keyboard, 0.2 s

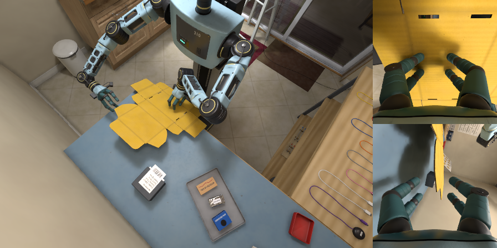R -368 857 459, 74 18 -65, 30 -95 8, 54, tips 19 -36 131, 19 34 131, -19 34 131, -19 -34 131. L -36 944 516, -26 92 -30, -60 -40 -69, 41, tips 19 30 131, 19 -27 131, -19 -31 131, -19 30 131. Base. Camera 963, 3 93 38, 100 -3 0

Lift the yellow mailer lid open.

R> a1 f2 x2 L> x5 index 0 -1 1
